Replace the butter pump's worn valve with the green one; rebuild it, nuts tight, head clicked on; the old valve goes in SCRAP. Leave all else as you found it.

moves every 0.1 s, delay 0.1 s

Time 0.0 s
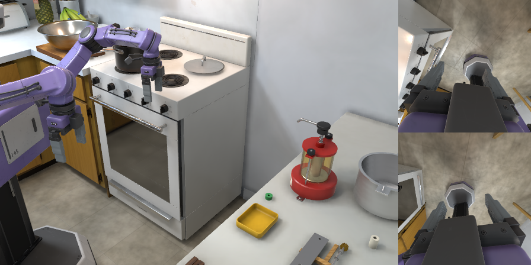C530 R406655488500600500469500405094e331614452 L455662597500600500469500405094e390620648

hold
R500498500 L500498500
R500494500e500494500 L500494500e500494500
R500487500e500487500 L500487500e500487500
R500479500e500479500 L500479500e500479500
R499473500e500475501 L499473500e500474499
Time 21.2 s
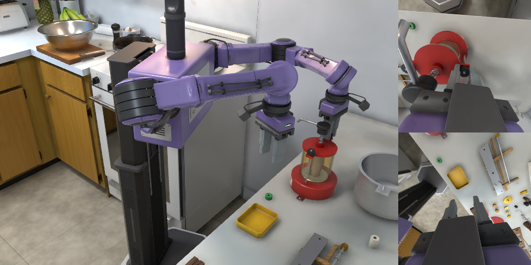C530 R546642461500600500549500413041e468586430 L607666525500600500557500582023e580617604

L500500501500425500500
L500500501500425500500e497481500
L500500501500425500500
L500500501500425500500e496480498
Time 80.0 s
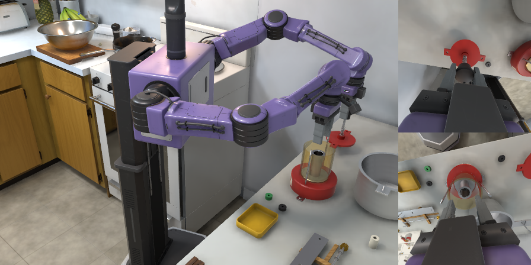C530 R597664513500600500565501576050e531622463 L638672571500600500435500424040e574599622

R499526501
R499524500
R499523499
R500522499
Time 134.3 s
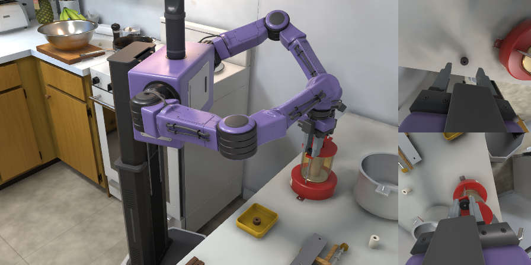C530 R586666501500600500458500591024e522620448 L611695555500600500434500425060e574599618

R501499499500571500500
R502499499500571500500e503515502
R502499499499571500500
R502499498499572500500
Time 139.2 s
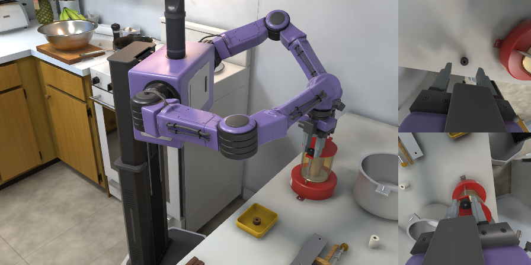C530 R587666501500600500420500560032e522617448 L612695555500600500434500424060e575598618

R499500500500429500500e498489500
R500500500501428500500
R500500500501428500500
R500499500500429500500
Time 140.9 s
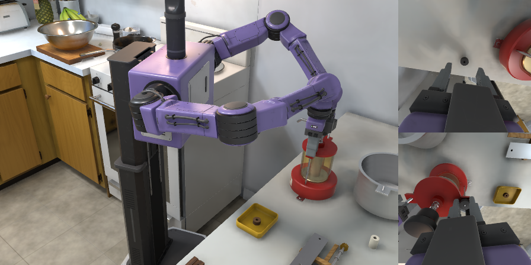C530 R587666501500600500447500415024e521610448 L612695555500600500434500424060e575598618

R499500499500568500500e502511499
R500500500500571500500
R500500500500572500500
R500501500500572500500
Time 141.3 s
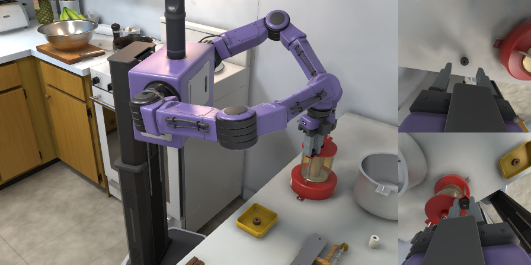C530 R587666501500600500402500478024e521614448 L612695555500600500434500424060e575598618

R500501500500571500500
R500501500500571500500e502513500
R501501500500571500500
R501501499500572500500
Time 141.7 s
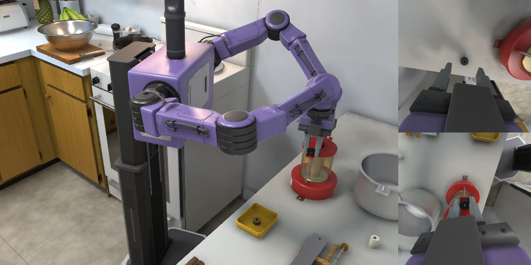C530 R586666501500600500419500558024e522618448 L611695555500600500434500425060e574599618

R501501499500572500500 L500500500
R501501499500572500500e502516501
R501501499500571500500
R501501499500571500500
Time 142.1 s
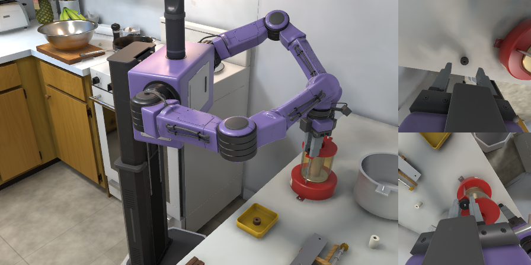C530 R586666501500600500489500599024e522623448 L611695555500600500434500424060e574599618

R502501498500571500500
R502501498500572500500
R501501498500572500500e502519504
R501501498500572500500
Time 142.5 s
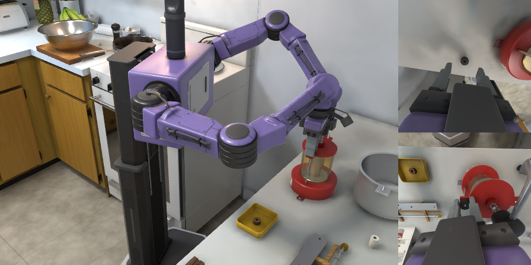C530 R586666501500600500566500575024e523628449 L611695555500600500434500424060e574599618

R501501498500572500500
R501501497500572500500
R501501497500572500500
R501501497500571500500
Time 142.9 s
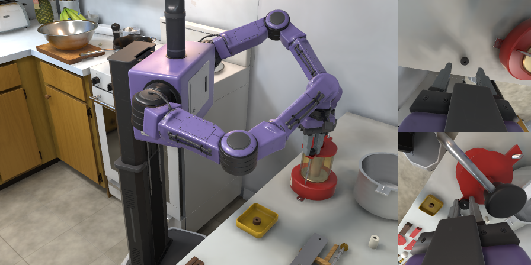C530 R587666502500600500600500501024e523634450 L612695555500600500435500424060e575598618

R500501497500571500500
R500501497500571500500
R500501497500572500500
R500501497500572500500
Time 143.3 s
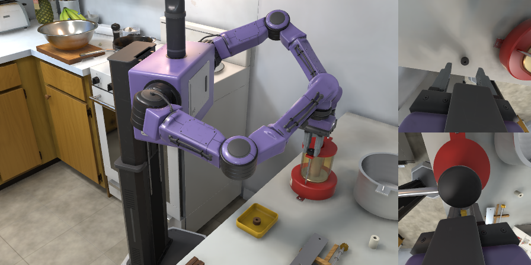C530 R587666502500600500568500427024e524639452 L612695555500600500434500424060e575598618

R499501497500572500500
R499501498500572500500
R499501498500568500500
R499501498500548500500
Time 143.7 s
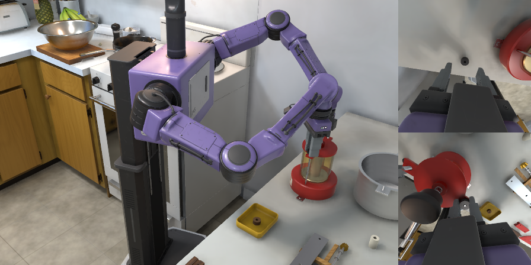C530 R587666501500600500490500400024e524644455 L612695555500600500434500424060e575598618

R499501499500526500500
hold
hold
hold
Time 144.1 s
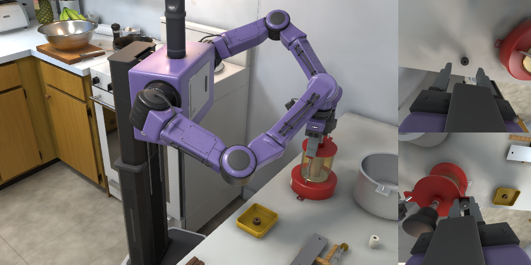C530 R587666501500600500459500409024e524647457 L612695555500600500434500425060e575598618

hold
R499501499500498501510 L500500499500500500480
R499501498500493501508
R499501498500474500500
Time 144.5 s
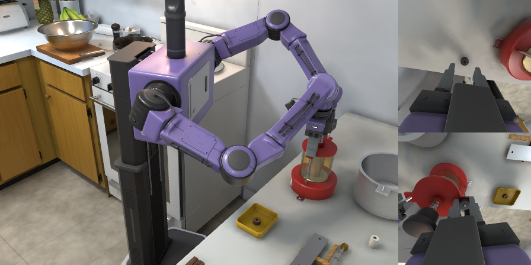C530 R587667501500600500460500408034e524646457 L612695555500600500434500424040e575598618

R499500499500452500500
R500500501500435500500
R500499501500428500500
R500500500500426500500
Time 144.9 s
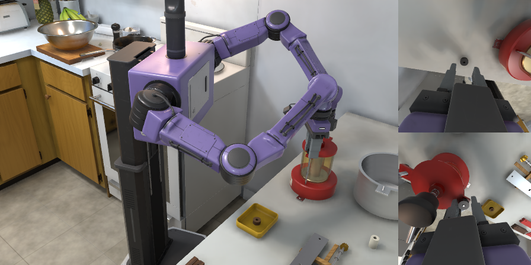C530 R587667501500600499513500401032e524644455 L612695555500600500434500425040e575598618

R500500500501426500500
R500500500500426500500
R500499500500426500500
R500499500500425500500
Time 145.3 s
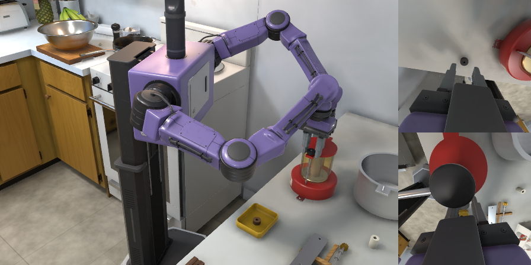C530 R587667501500600499590500456032e524637452 L612695555500600500434500424040e575598618

R500500500500425500500
R500500500500425500500
R500500500501425500500
R500499500501426500500
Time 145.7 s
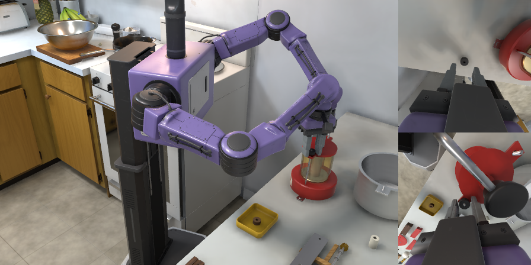C530 R587667501500600499591500541032e523631449 L612695555500600500434500424040e575598618

R499499500500426500500 L499501501
R500499500500426500500 L500511500
R500500500500425500500 L500521500
R500500500500425500500 L500528500
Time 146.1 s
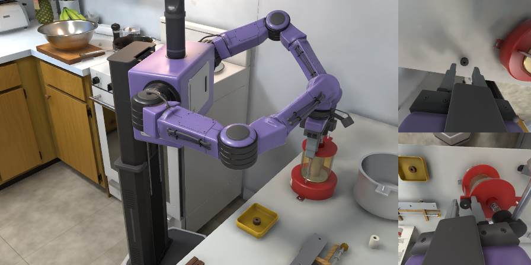C530 R587667501500600500527500596032e523624448 L612698555500600500434500424040e575600617

R500500500500425500500e499488499 L500528500e506516493
R500500500500425500500 L500525500e505515496
R500499500500425500500 L500521500
R500499500501425500500 L500514500
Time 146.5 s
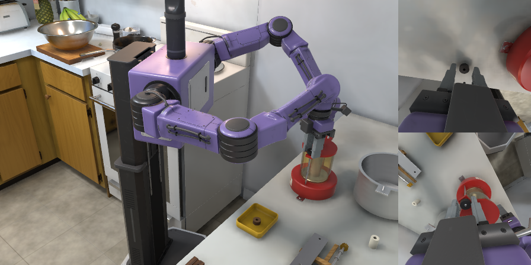C530 R587667501500600499443501582032e522620448 L612707555500600500434500424040e577605615

R500499500501425500500
R500500500500426500500
R499500500500426500500
R499500500500425500500e499490501
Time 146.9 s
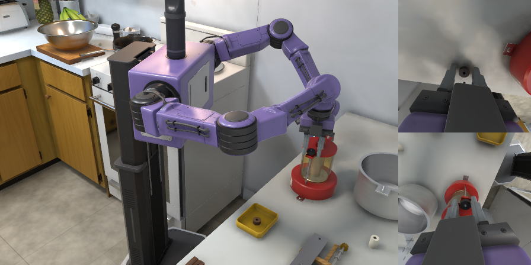C530 R587667501500600500400500509032e522615448 L612709555500600500434500425040e577606615

R500500500500425500500
R500500500500425500500
R500500500500425500500
R500499500500425500500
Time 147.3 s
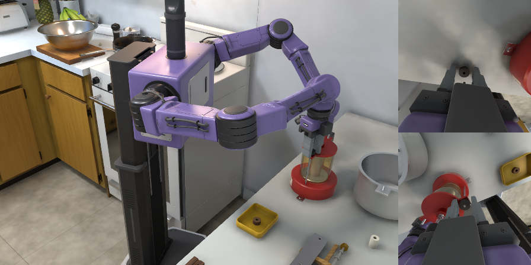C530 R587667501500600500430500429032e521611448 L612709555500600500434500424040e577606615

R500499500500429500500e500493502
R500499500500450500500
R500500500500473500500
hold
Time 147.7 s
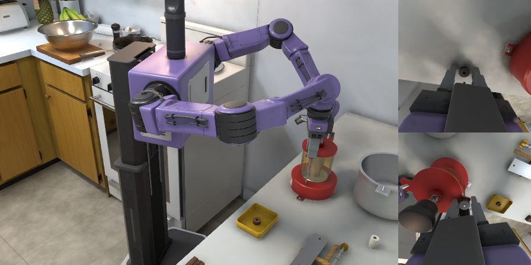C530 R587667501500600500487500401032e521609449 L612709555500600500434500424040e577606615

hold
hold
hold
R500500500500501500468
R500500500500506500500
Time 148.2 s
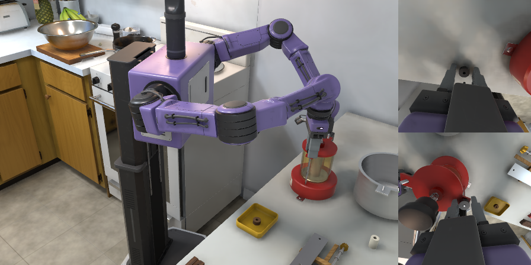C530 R587667501500600500489500401032e521609449 L612709555500600500434500424040e577606615

R500500500500525500500
R500500499500547500500
R500500499500565501500
R500500499500572501500
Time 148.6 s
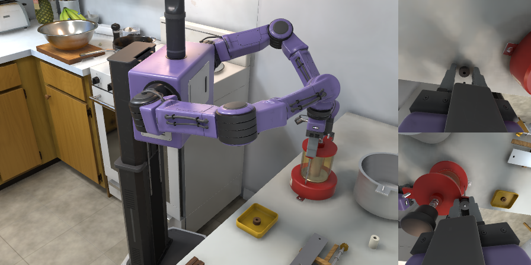C530 R587667501500600500457500410022e521610449 L612709555500600500434500424040e577606615

R500500499500574500500e502511499
R500500500500575500500
R500500500500575500500
R500500500500575500500
